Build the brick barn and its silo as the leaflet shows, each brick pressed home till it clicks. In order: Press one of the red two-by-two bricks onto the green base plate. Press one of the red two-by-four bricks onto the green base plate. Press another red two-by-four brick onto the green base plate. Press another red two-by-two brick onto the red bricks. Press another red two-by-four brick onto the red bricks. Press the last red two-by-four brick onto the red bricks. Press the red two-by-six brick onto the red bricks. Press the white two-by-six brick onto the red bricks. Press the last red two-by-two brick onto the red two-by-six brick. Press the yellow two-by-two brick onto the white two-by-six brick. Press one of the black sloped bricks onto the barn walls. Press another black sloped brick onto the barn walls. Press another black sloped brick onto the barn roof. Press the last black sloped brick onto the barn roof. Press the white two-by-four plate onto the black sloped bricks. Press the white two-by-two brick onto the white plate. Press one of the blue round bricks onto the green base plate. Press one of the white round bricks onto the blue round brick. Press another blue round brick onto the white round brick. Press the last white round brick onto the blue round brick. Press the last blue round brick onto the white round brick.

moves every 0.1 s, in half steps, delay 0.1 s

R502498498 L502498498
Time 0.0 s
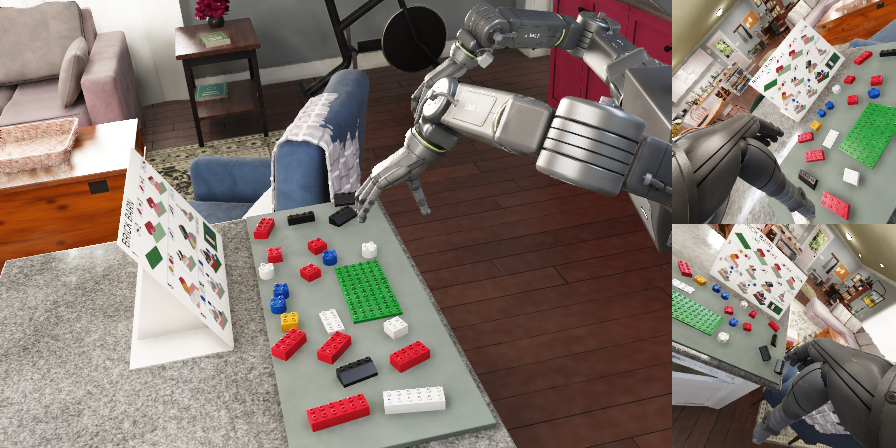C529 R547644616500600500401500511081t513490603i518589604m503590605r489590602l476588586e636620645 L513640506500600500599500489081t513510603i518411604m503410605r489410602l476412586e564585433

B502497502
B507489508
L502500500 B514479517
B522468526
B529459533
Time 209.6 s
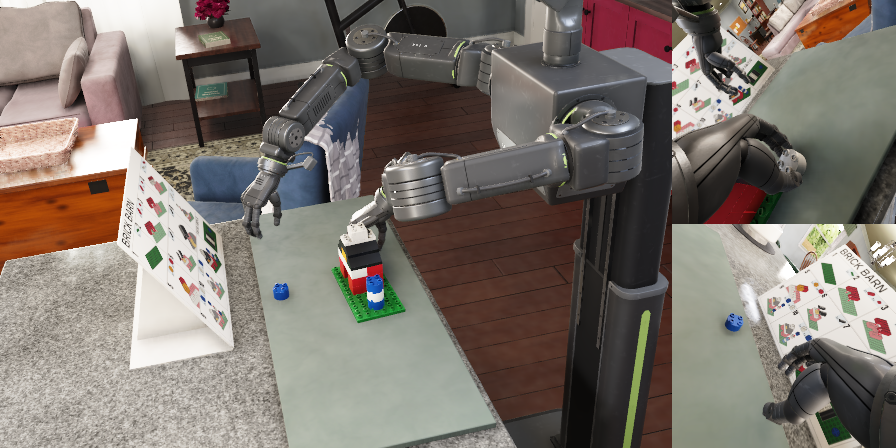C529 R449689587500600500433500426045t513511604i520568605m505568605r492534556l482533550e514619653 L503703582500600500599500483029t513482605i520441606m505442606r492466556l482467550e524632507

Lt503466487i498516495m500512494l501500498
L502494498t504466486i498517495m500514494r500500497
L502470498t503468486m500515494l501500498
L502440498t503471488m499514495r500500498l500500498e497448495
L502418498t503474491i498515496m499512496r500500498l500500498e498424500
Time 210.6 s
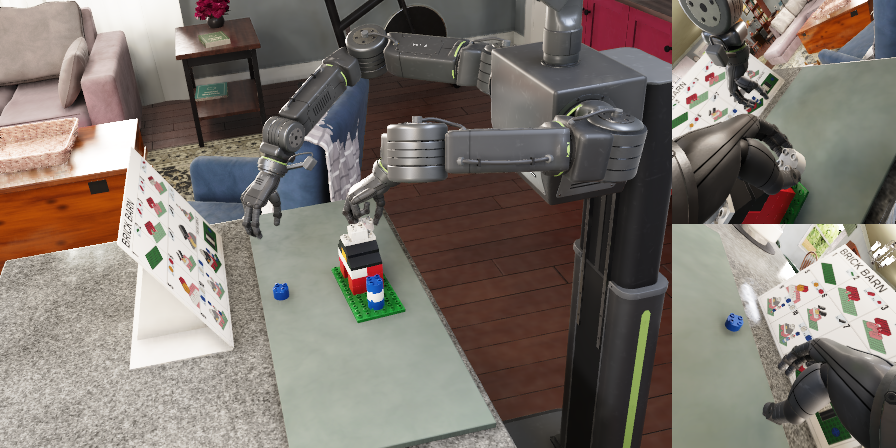C529 R449689587500600500433500426045t513511604i520568605m505568605r492534556l482533550e514619653 L503685582500600500599500483025t513479604i520441605m505441605r492467550l482467545e525614507

L502406430500504500500t501487497l500499499e534408428
L503414395500506500500t501485496i499509498m500507498e547416396
L505438365500508500500t502482495i499510498r499499499e557444365
L506466345500510500500m500508497l500499499e565482343
L505498335500510498500t502481494i498510497e572516336
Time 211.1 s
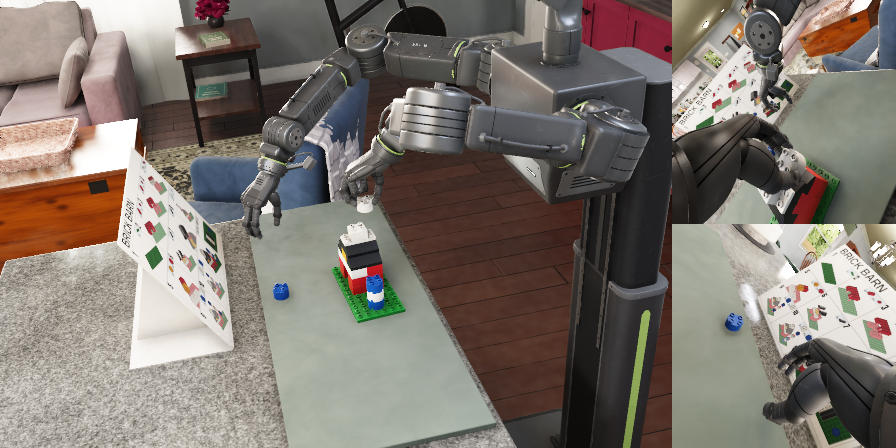C529 R449689587500600500433500426045t513511604i520568605m505568605r492534556l482533550e513619653 L502668569499600500598501480025t513479604i520442605m505441605r492466548l482466543e531598492

L505522337500510498500t502482495r500499499e579536343
L505548353498508498500e573548367
L507566380498508500500e563550398
L506576418t502481494r500499500
L505578452t502480494i499511497
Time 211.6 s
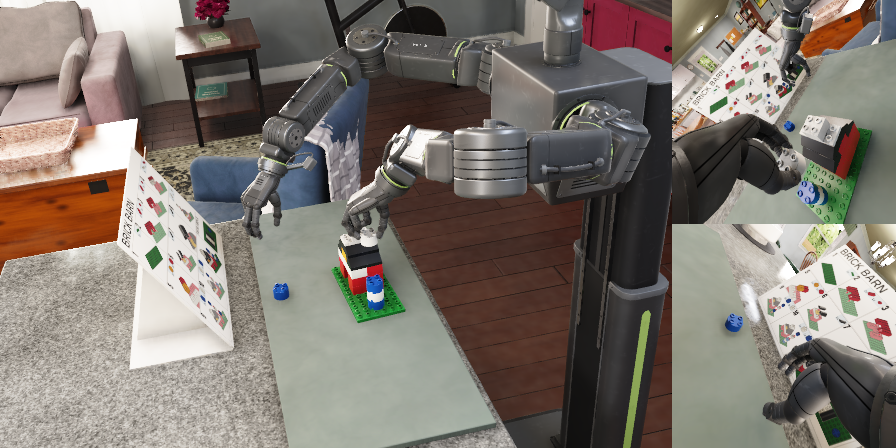C529 R449689587500600500433500426045t513511604i520568605m505568605r492534556l482533550e514619653 L503674537500600500596500474025t513479604i520442605m505442605r492464547l482465542e547605461

L503564478
L503546492m500508497
L502526498
L504514501
hold
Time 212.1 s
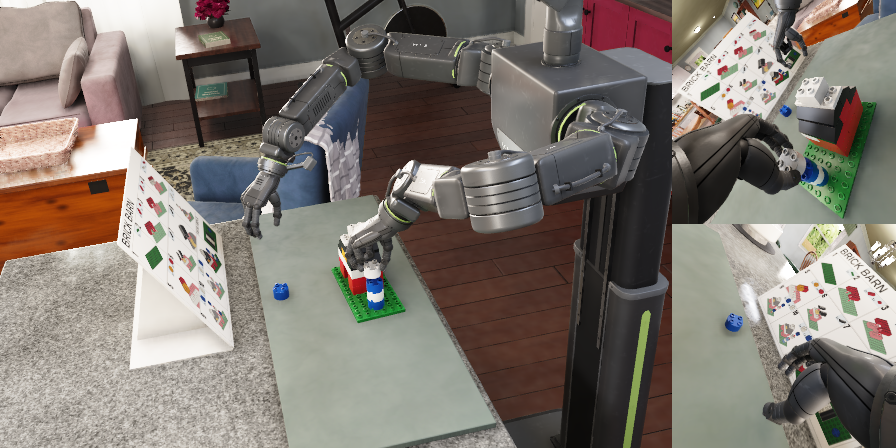C529 R449689587500600500433500426045t513511604i520568605m505568605r492534556l482533550e514619653 L503684533500600500596500473025t513479604i521442605m506442605r492464547l482465542e547612459

hold
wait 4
L502500500
Lt503481494
hold
hold
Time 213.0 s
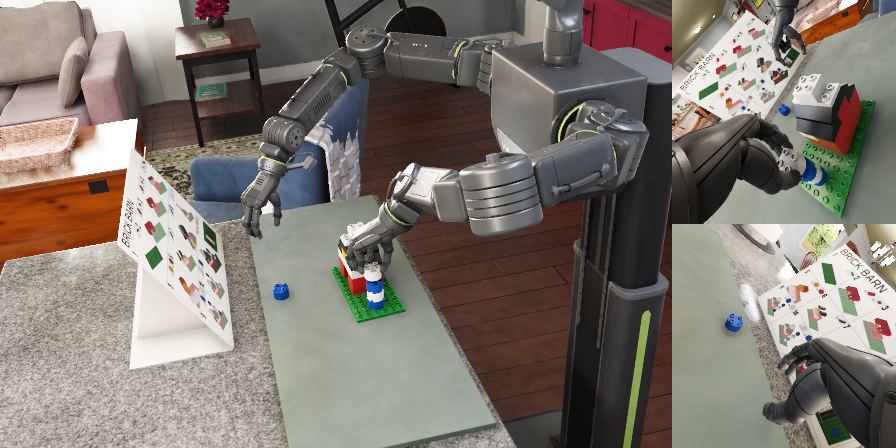C529 R449689587500600500433500426045t513511604i520568605m505568605r492534556l482533550e514619653 L503685533500600500596500473025t513479604i521442605m506442605r492464547l482465542e546612460

L504502501500496500500
L506506501500494500500
L504508501500496500500
hold
L502504498500494500500
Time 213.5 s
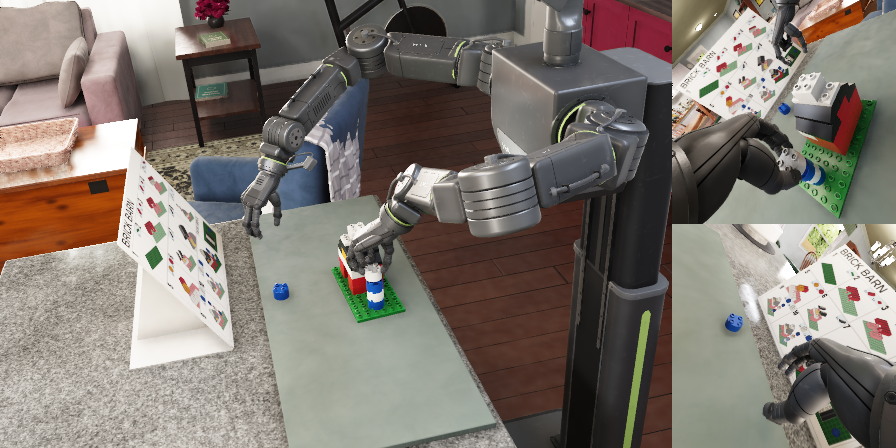C529 R449689587500600500433500426045t513511604i520568605m505568605r492534556l482533550e514619653 L503686533500600500597500475025t514479604i521442605m506442605r492464547l482465542e546613460

L505502497500488500500
L506500499500498500500
L506500501500510500500
L504498503500504500500
L500498502500492500500t502479494
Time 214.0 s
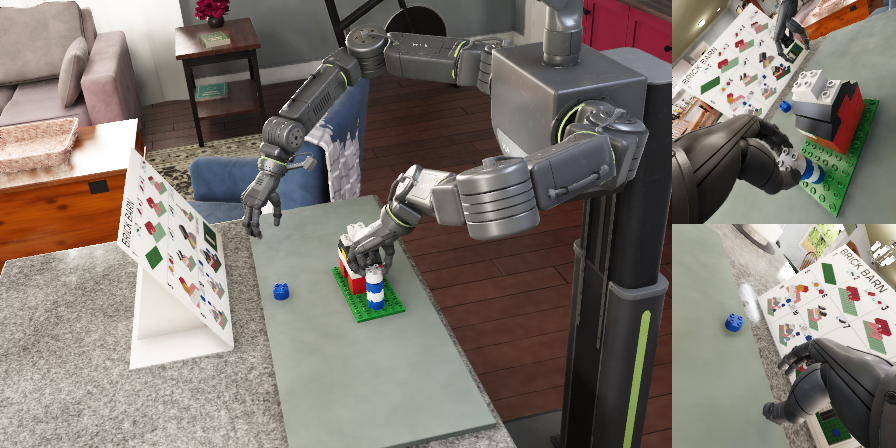C529 R449689587500600500433500426045t513511604i520568605m505568605r492534556l482533550e514619653 L504686533500600500597500477025t514479604i521442605m506442604r492464547l482465542e546613460

L498500500500496500500e495498505
L498500498500508502500e502494498
L500502498500506502500
L504504499500496500500t503477492i498513496m499509497
L504508499500494500500t504469487i497517494m499513495
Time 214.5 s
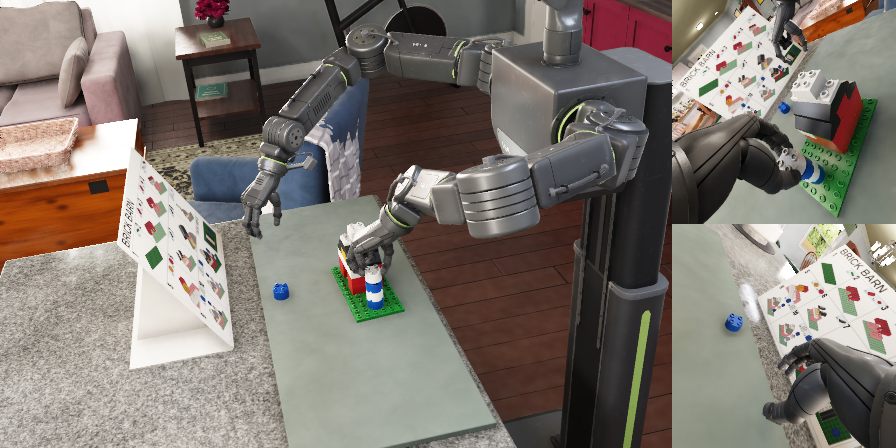C529 R449689587500600500433500426045t513511604i520568605m505568605r492534556l482533550e514619653 L503686533500600500597500475025t513479604i521442605m506442605r492464547l482465542e546613460

L504514501500498500500t504468486m499514495
L504518499t505467485i497519493m500516494
L502520498
hold
Lt505469487i497518494m499515495
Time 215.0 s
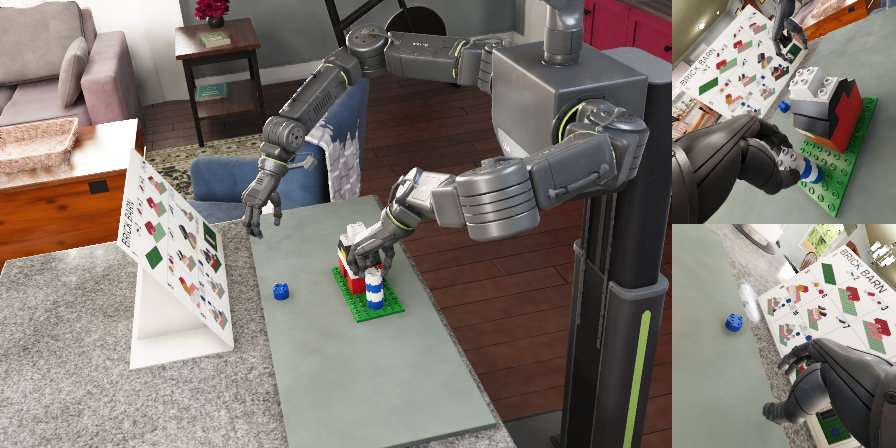C529 R449688587500600500433500426045t513511604i520568605m505568605r492534556l482533550e513619653 L503688533499600500597501477024t513478604i520442605m505442604r492464547l482465542e545614460

hold
L502514498500500498500t504470488m500514495
Li498517495
hold
R501500496 L502512498t503470488i499516495
R504504486500502500500 L504506499
